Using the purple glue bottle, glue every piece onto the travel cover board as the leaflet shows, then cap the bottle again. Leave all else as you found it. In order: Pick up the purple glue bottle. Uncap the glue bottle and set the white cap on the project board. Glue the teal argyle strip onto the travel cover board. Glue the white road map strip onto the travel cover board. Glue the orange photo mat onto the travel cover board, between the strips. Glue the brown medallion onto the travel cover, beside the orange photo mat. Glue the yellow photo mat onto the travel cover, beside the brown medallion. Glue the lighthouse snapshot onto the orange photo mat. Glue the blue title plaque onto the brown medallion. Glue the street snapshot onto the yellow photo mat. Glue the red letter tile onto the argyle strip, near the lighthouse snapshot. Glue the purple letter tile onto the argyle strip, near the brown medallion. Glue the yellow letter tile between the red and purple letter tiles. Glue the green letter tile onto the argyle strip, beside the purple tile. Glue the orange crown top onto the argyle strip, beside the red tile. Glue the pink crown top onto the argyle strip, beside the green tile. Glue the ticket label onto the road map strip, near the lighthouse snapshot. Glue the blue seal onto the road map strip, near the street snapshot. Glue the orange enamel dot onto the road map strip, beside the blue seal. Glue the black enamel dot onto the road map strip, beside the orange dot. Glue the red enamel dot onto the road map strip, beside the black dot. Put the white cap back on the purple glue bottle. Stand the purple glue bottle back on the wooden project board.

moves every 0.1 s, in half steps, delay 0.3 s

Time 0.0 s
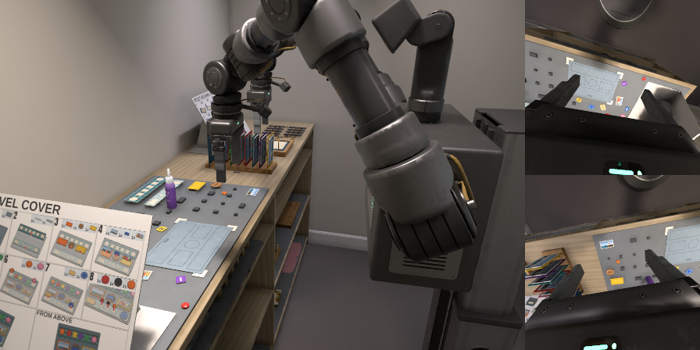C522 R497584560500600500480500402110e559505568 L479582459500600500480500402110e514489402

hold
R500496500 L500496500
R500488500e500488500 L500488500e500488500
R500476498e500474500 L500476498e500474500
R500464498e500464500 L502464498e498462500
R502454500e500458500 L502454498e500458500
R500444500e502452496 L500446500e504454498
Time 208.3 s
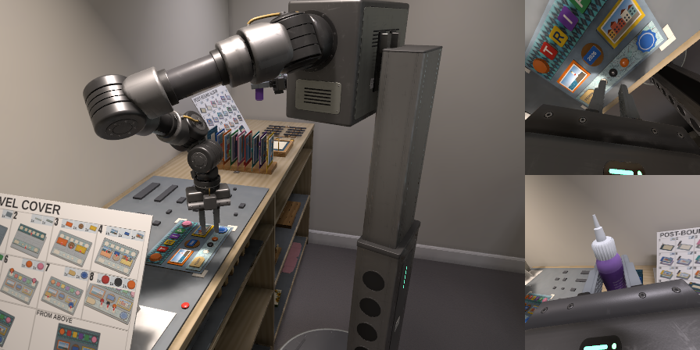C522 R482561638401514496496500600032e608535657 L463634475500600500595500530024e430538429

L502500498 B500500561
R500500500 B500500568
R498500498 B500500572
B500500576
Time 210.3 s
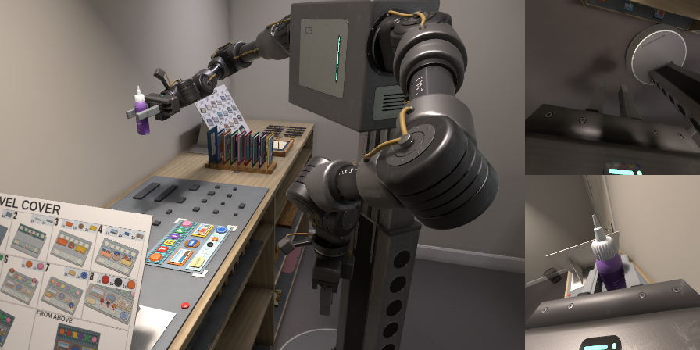C522 R408561506450514414414500550032e459536623 L535634403500600500526500597024e556538350

R500498504
hold
hold
R500500500
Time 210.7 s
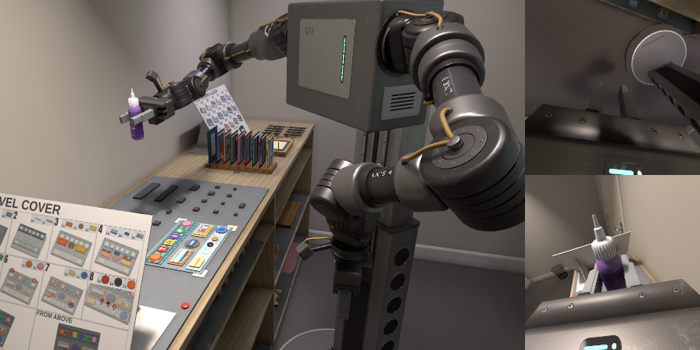C522 R408561497455514412411500545032e454535618 L540634401500600500520500598024e562538350

hold
hold
L454500522498500500500
L408498544496502500500
L383496556494502499500
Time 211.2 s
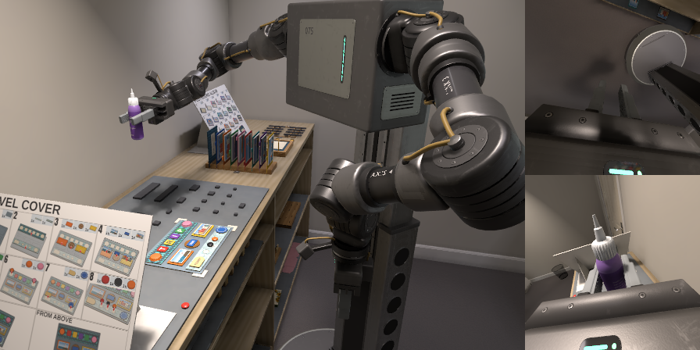C522 R408561498455514412411500545032e454535619 L540634401500600500520500598024e562538350

L381496558494502499500e360498566
L387498556496502500500e367478571
L391498553496502502500e383476574
L391496551496502502500
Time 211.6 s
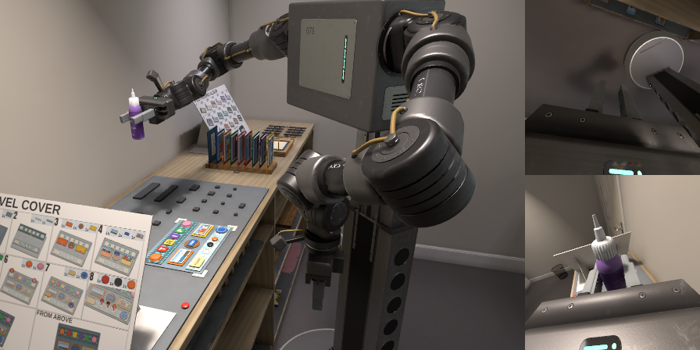C522 R408561498455514412411500546032e454535619 L521634410500600497521503598024e534540361

L391496551496502500500
L385494552
L385494552500500498500
L387494550502500498500
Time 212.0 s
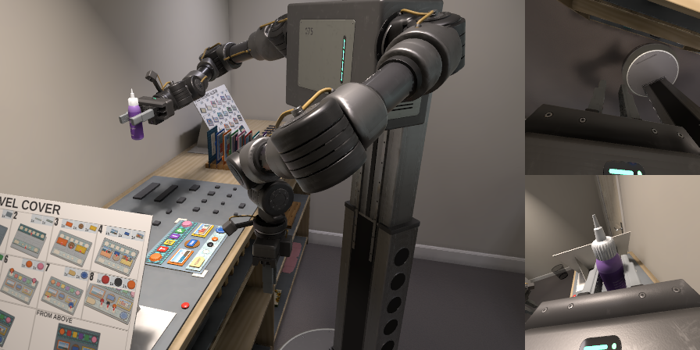C522 R408561498455514412411500545032e454535619 L497633422500600494523506597024e512537377

L389492549
L394492541504502500500
L414494525506502499503
L480496480508500499500
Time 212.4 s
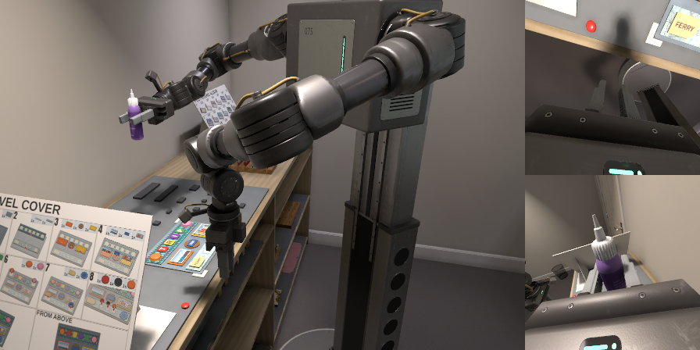C522 R408561498455514412411500546032e454535619 L470632434502600494523505597024e499535394

L548498436512498501500
L578500414512490501500
L567500422508476503500
L522498454498446504500
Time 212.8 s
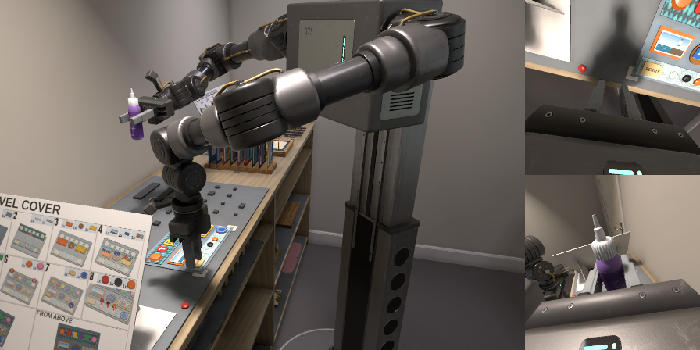C522 R407562499455514412411500545032e454535619 L461631434504600499524500597027e500534393

L473496492487420507500
L448496520481408508500e461496551
L447498528479406512503e452486564
L464498517483406515500e459484557
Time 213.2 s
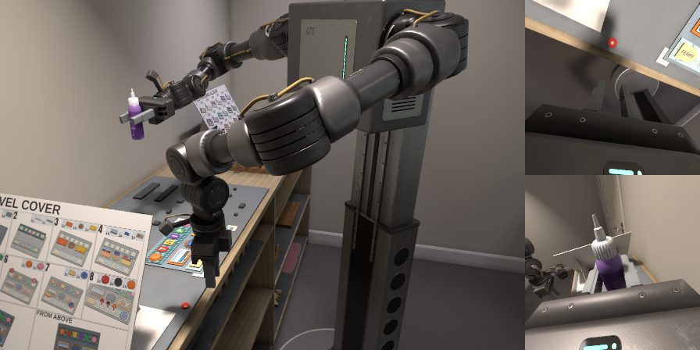C522 R409561497455514412411499545032e454535619 L470631421500600502495498600027e507536383

L486500501491406513500e479494532
L504508476507408507500e511508487
L509520463522412500500e534526459
L484518471524410500500e524526474
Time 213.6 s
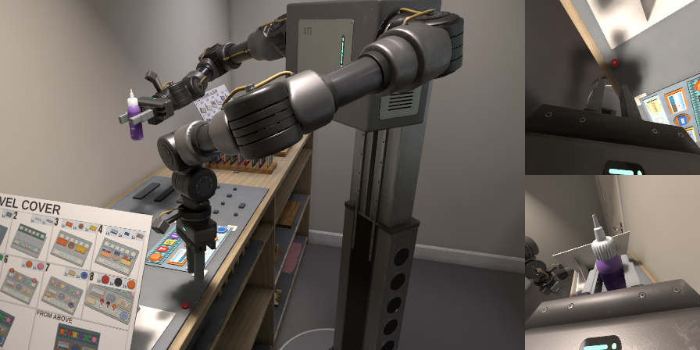C522 R407562499455514412411500545032e454535619 L461630425495599487432506573030e499534394

L459512490516416499500
L464504503506448499500
L488502505502480500500
L500498502
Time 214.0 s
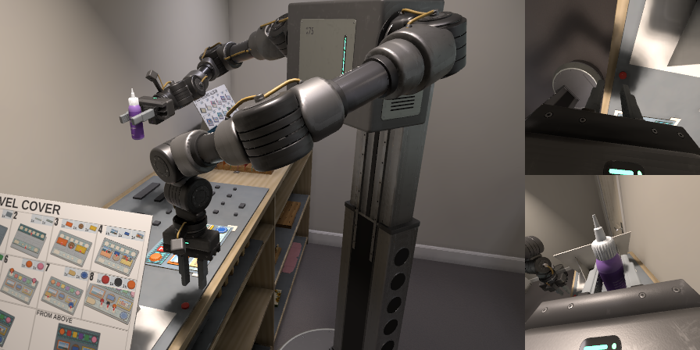C522 R408561497455514412411499545032e454535619 L459633419499600498401500515030e503538390

hold
hold
hold
L498500498
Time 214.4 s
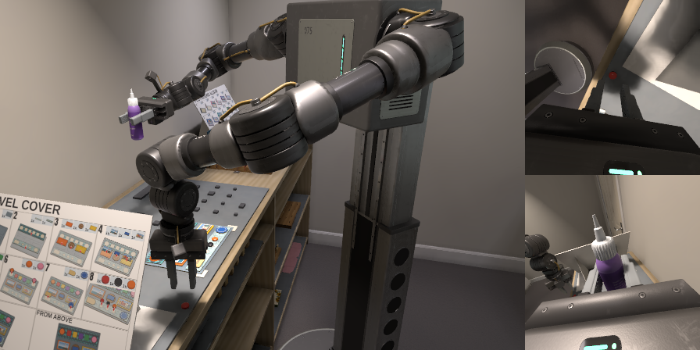C522 R408561498455514412411500545032e454535619 L456634420500600500400500499030e503539391

hold
hold
hold
hold
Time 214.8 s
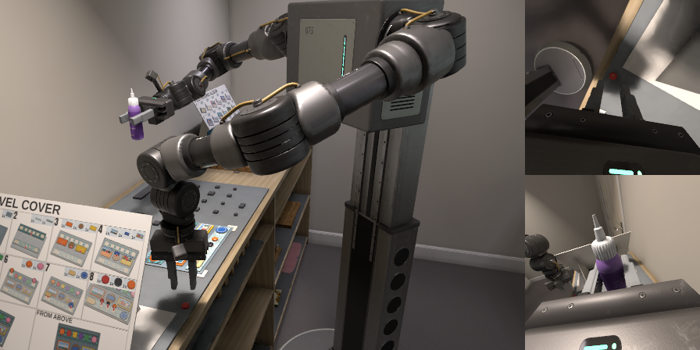C522 R408561498455514412411500545032e454535619 L456634419500600500400500500030e503539391

hold
L500540500
L500576500
L502570500
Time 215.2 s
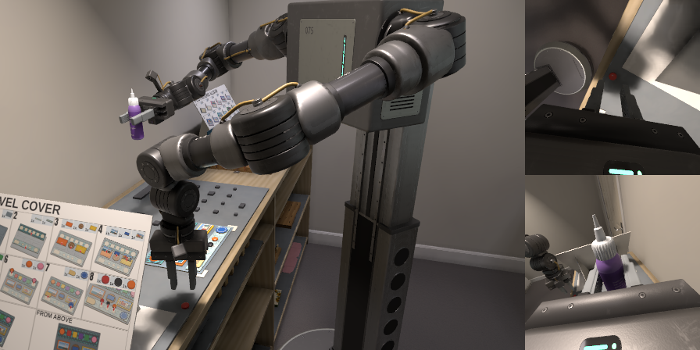C522 R408561498455514412411500545032e454535619 L456634419500600500400500500030e503539391

L502540498
L502518498498500500500
L502508500
L500502502500500500500
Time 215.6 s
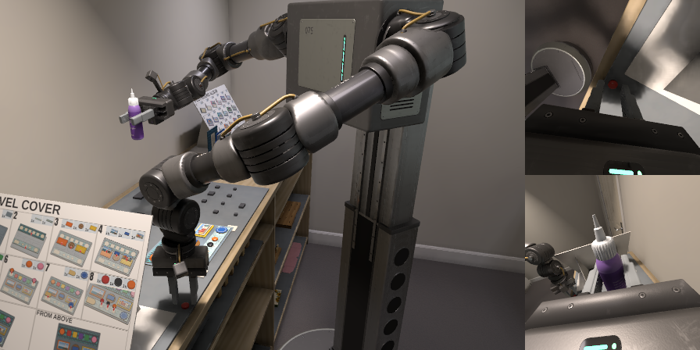C522 R408561498455514412411500545032e454535619 L456646419500600500400500500030e503547396

L500500500
hold
L500500500500500500485
hold
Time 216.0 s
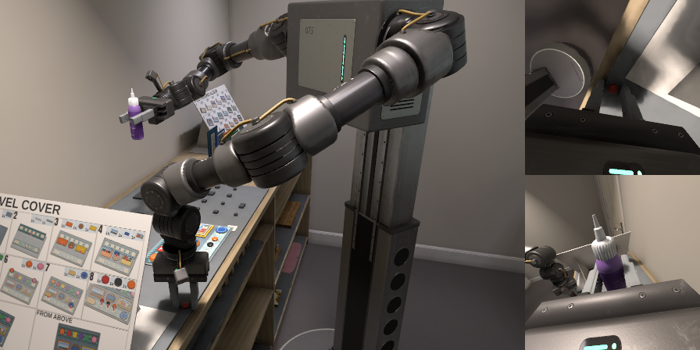C522 R408561498455514412411500545032e454535619 L456647419500600500400500500030e503547397

hold
hold
hold
L500500500500500500497
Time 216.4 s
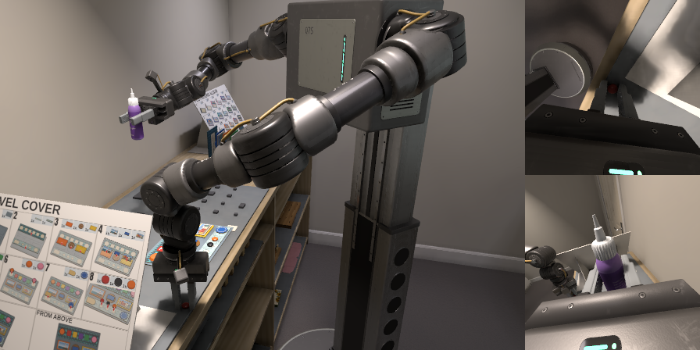C522 R408561498455514412411500545032e454535619 L456647419500600500400500500017e503547397

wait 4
L502500502
hold
hold
hold
L501456512500502500500
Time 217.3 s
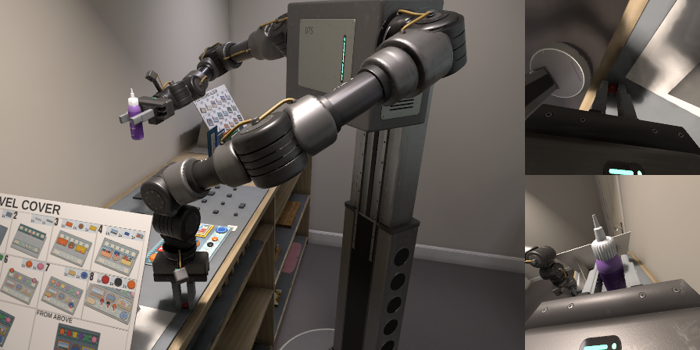C522 R408561498455514412411500545032e454535619 L456647420500600500400500500017e503547397

L501418530500504500500
L504432571500510500500
L511470609500516500500
L511492629500520498500e466500571
L509496631500518498500e458488585
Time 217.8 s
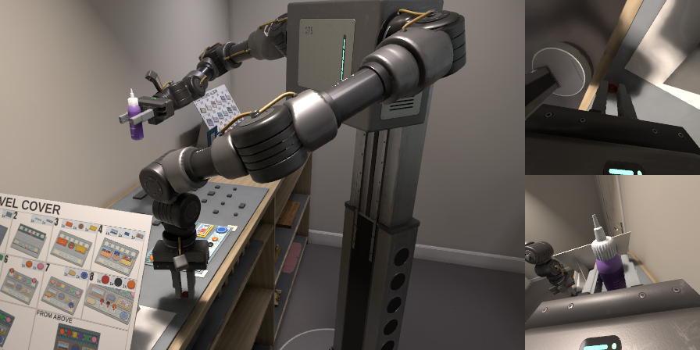C522 R408561498455514412411500545032e454535619 L456637424500600500400500502017e501542395

L508498633500518500500e462490593
L509502625500518500500e474502596
L509522607500516500500e486518591
L507536579500512500500e495524576
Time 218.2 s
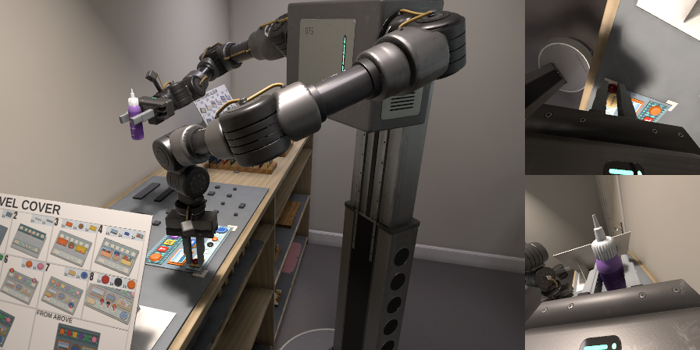C522 R408561498455514412411500545032e454535619 L458635451500600500401500515017e494541412

L504528543
hold
hold
hold
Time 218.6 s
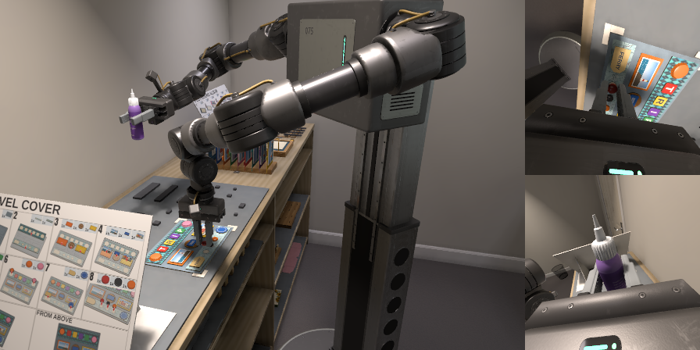C522 R408561498455514412411500545032e454535619 L460640472501600499403501525017e492545429

hold
hold
L500516500502502500500
L498528498
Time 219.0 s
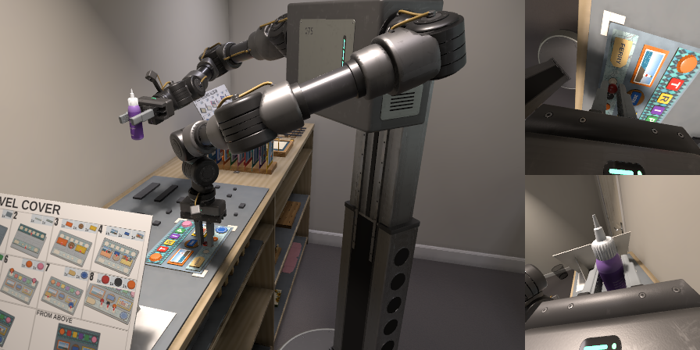C522 R408561498455514412411500545032e454535619 L460640472500600500403500525017e492545429

L500526496
L500516498500500502500
L502510500
L502504500500500500507
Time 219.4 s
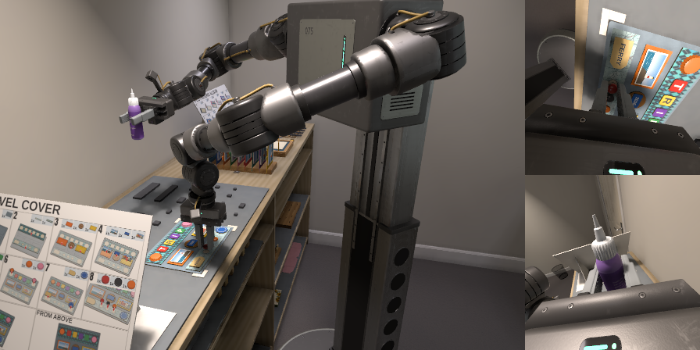C522 R408561498455514412411500545032e454535619 L460644472500600500404500526017e493547429

hold
hold
hold
hold
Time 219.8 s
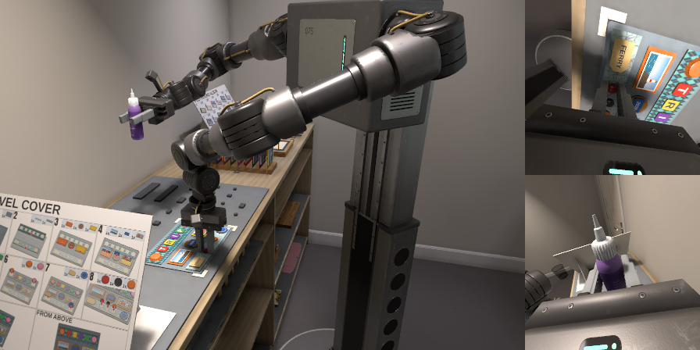C522 R408561498455514412411500545032e454535619 L460646472500600500404500526017e493548430

hold
L500454500
L500414500
L498432498
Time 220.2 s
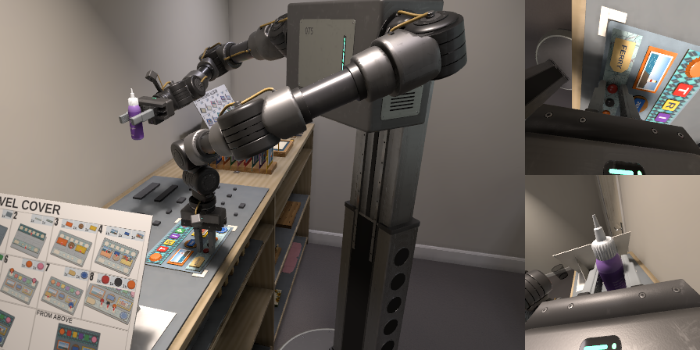C522 R408561498455514412411500545032e454535619 L460646472500600500404500526024e493548430

L500474498
L502496500
hold
hold
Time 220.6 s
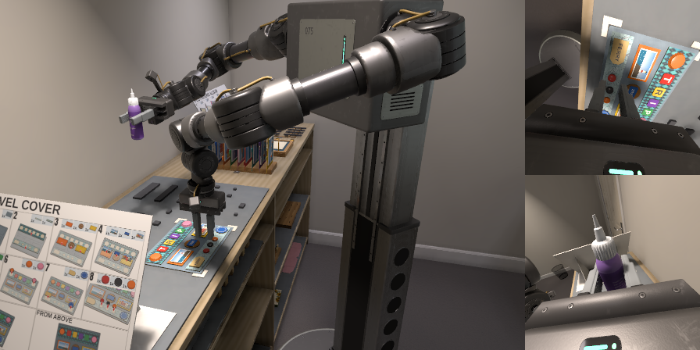C522 R408561498455514412411500545032e454535619 L460634472500600500403500526024e491541425

B500500494
B500500482
R502498502 B500500467
B500500455
